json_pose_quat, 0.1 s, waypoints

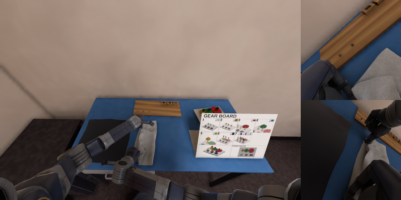R 352 118 855, 2 0 -100, 98 -19 2, 0, tips 10 40 122, 18 45 124, 7 45 63, -10 43 56, -22 42 51. L 590 72 855, 2 0 -100, -100 9 -2, 0, tips 14 -28 124, 18 -42 122, 6 -45 63, -10 -43 56, -22 -42 51. Base. Head 0 46. Camera 114 1 1617, 70 0 -72, 0 -100 0
{"right": {"position": [0.352, 0.118, 0.855], "rotation": [0.006, 0.770, 0.638, 0.007], "gripper": 0.000, "thumb": [0.010, 0.040, 0.122], "index": [0.018, 0.045, 0.124], "middle": [0.007, 0.045, 0.063], "ring": [-0.010, 0.043, 0.056], "little": [-0.022, 0.042, 0.051]}, "left": {"position": [0.590, 0.072, 0.855], "rotation": [0.008, -0.675, 0.738, -0.008], "gripper": 0.000, "thumb": [0.014, -0.028, 0.124], "index": [0.018, -0.042, 0.122], "middle": [0.006, -0.045, 0.063], "ring": [-0.010, -0.043, 0.056], "little": [-0.022, -0.042, 0.051]}, "base": [0.000, 0.000, 0.000], "head": [0.002, 0.799]}

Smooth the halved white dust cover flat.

{"right": {"position": [0.352, 0.116, 0.859], "rotation": [0.006, 0.767, 0.642, 0.007], "gripper": 0.001, "thumb": [0.017, 0.057, 0.117], "index": [0.021, 0.030, 0.116], "ring": [-0.010, 0.042, 0.056], "little": [-0.021, 0.042, 0.051]}, "left": {"position": [0.590, 0.071, 0.860], "rotation": [0.008, -0.669, 0.743, -0.006], "thumb": [0.017, -0.047, 0.118], "index": [0.021, -0.028, 0.115], "little": [-0.021, -0.041, 0.052]}, "base": [0.000, 0.000, 0.001], "head": [0.012, 0.797]}
